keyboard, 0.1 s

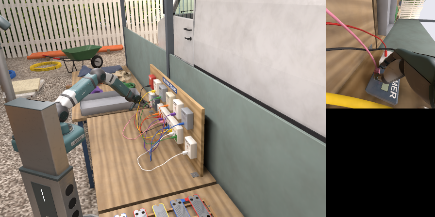R -145 833 1945, 76 64 15, -20 1 98, 3, tips 15 34 124, 17 59 126, 6 45 62. Base. Camera 964, -2 40 92, 100 4 0

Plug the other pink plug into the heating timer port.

> d2 w1 x3
